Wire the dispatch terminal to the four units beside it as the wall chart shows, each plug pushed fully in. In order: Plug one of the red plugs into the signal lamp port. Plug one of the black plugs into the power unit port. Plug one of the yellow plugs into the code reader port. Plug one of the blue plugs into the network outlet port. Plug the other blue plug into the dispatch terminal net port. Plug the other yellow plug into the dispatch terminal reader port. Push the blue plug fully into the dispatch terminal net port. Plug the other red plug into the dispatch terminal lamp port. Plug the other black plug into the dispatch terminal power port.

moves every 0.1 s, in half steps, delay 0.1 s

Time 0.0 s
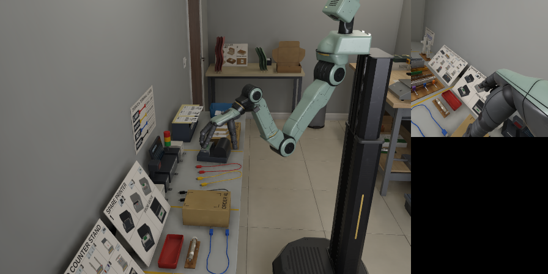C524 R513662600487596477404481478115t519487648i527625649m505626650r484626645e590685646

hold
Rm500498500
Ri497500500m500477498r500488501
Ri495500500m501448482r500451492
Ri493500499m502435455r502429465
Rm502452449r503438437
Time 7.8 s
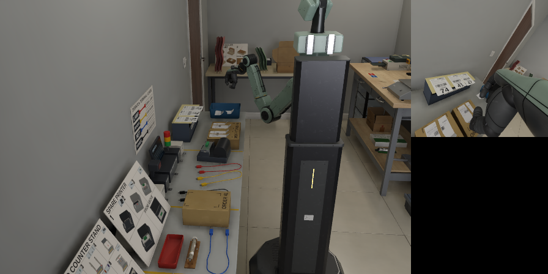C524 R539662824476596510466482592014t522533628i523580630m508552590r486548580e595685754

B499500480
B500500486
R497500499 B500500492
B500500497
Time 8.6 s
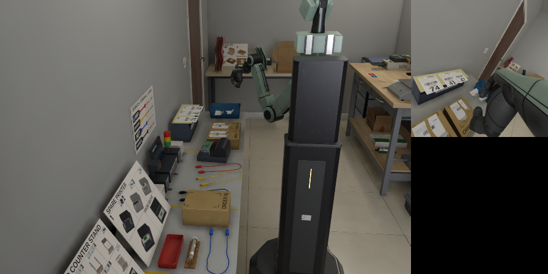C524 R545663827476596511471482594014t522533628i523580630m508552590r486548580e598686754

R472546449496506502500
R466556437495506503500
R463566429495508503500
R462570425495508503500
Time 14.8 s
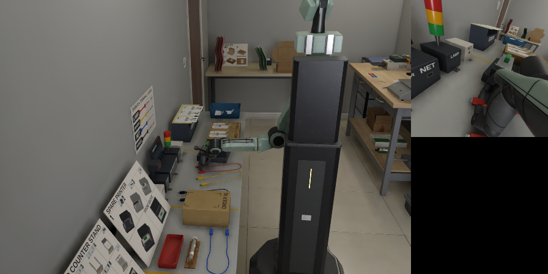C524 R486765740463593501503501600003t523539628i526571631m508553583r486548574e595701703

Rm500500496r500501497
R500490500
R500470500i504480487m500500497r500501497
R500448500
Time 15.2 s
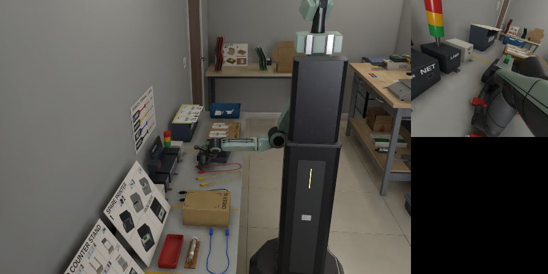C524 R486762740463593501503501600003t522539628i524571631m508553579r486550571e595701703

R500430500m500501497r500501497
R500416500
R500406500
R500404500
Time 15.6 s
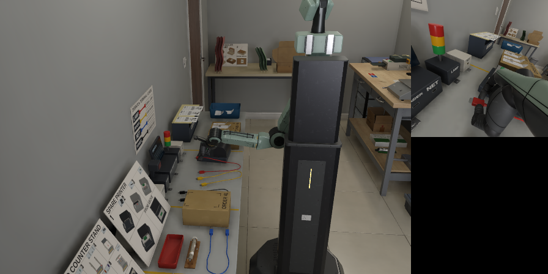C524 R486744740463593501503501600004t522539628i524571631m508554576r486551568e596701703

R498408501
R498424501
R500446500
R500468500
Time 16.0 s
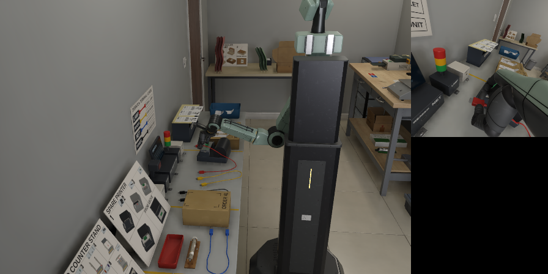C524 R486728740463593501503501600004t522539628i524571631m508554576r486551568e593700703

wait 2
R500500500
hold
R500502500
R500512500e500514500
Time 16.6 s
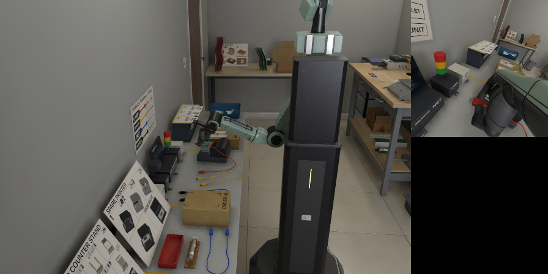C524 R486726740463593501503501600004t522539628i524571631m508554576r486551568e592700703

R500528500e500530500
R500540500e502540499
R500548500e503542501
R500552500e504544500
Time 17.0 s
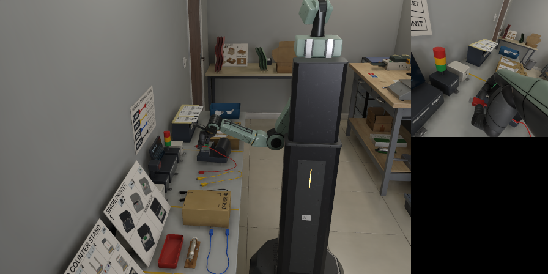C524 R486733740463593501503501600004t522539628i524571631m508554576r486551568e592707703

R500546500e502542499
R500538500e500540500
R500536500e500540500
R500540500e502542499
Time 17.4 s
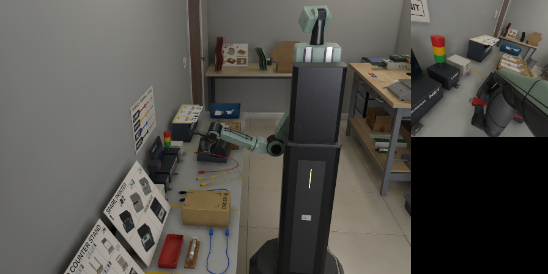C524 R486743740463593501503501600004t522539628i524571631m508554576r486551568e592717703

R500540500e502542499
R500540500e502542499
R500538500e500542500
R502536499e500542500
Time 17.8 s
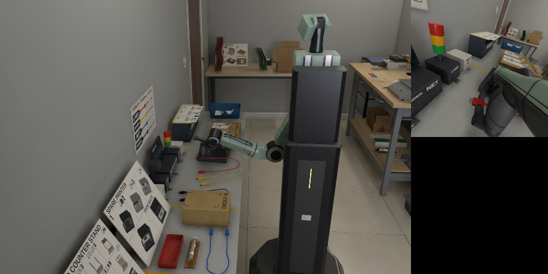C524 R486752740463593501503501600004t522539628i524571631m508554576r486551568e592726703

R500524500e498536501
R500510500
hold
hold
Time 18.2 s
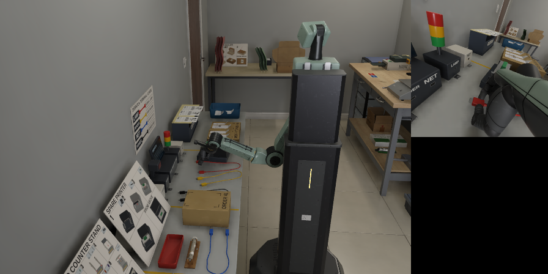C524 R486756740463593501503501600004t522539628i524571631m508554576r486551568e592730703

hold
hold
R498480505
R496456514500502500500
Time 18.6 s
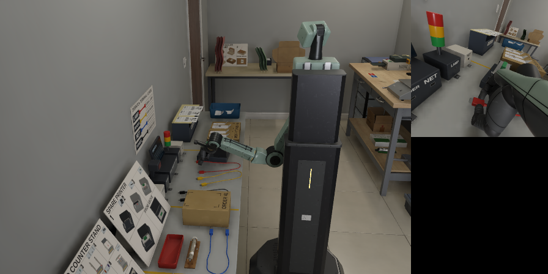C524 R485755740463593501503501600004t522539628i524571631m508554576r486551568e591730703

R492434527500508500500
R487426543500514500500
R480440563502518499500
R477462574502520499500
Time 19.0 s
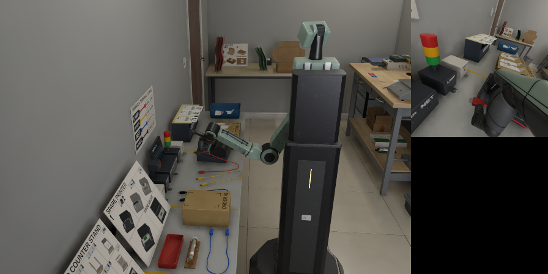C524 R483741750463593504513500599004t522539628i524571631m508554576r486551568e582725707

R481476565500518500500
R487484543500512500500
R495490521501506502500
hold
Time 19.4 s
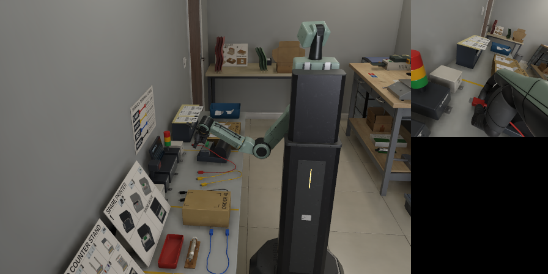C524 R480737760463593508522501598004t522539628i524571631m508554576r486551568e575720711

R500500500
hold
hold
hold
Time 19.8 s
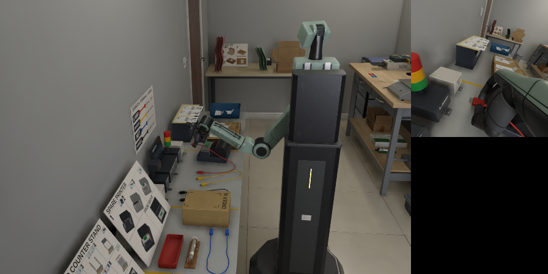C524 R479737760463593508522500597004t522539628i524571631m508554576r486551568e575720711

hold
hold
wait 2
R488514502502500499500
R475530504
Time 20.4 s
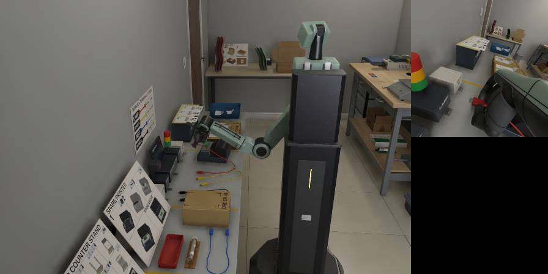C524 R478738761463593509522500597004t522539628i524571631m508554576r486551568e575720711

R466540505502500499500
R461542508503500501500
R459544509503500501500
R460546506503500501500
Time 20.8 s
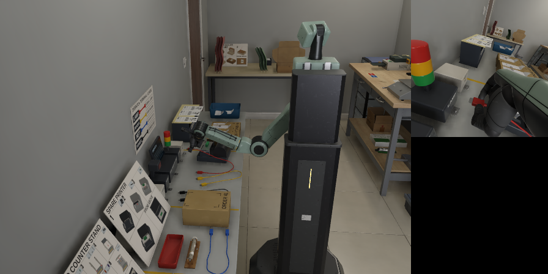C524 R470748762464593510522498597004t522539628i524571631m508554576r486551568e570716711

R462540505503500501500t503519490r500501500
R468536504
R475526504501500502500
R483518502
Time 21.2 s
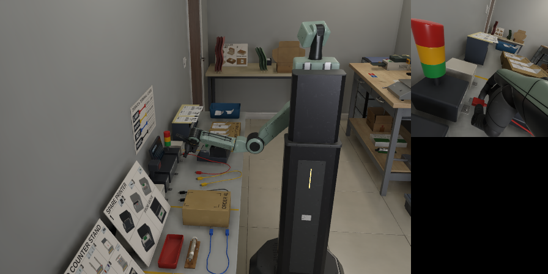C524 R463756763464593511523497597004t522539628i524571631m508554576r486551568e565712712

R494508501
R500502500
R500500500
hold
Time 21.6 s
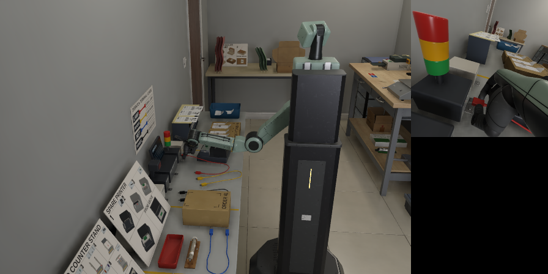C524 R462757764464593511523497597004t522539628i524571631m508554576r486552568e564711712

hold
hold
hold
hold
hold
